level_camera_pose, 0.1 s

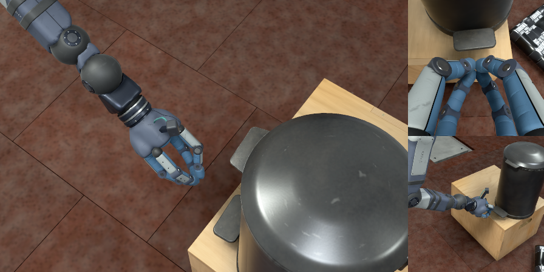R -53 929 425, 61 62 -50, -78 56 -27, 5, tips 0 -11 146, 9 0 146, 0 10 146, -9 0 146. Camera 1348, -3 88 48, 100 4 0
R487732356561562450422556473005t500500500i500500500m500500500r500500500

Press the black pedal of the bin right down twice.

R487738357561562450422556473005t500501500i501501501m500501501r499501501
